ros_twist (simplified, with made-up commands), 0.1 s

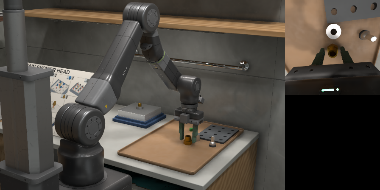R 592 -112 30, 0 0 -100, -1 -100 0, 47. Base. Camera -892 -849 677, 81 52 -27, 55 -84 1

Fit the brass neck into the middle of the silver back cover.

twist: {linear: {x: 0.000, y: 0.000, z: -0.028}, angular: {x: 0.00, y: 0.00, z: 0.00}}
gripper: {position: 0.047}
cmd_vel: {linear: {x: 0.000, y: 0.000}, angular: {z: 0.00}}
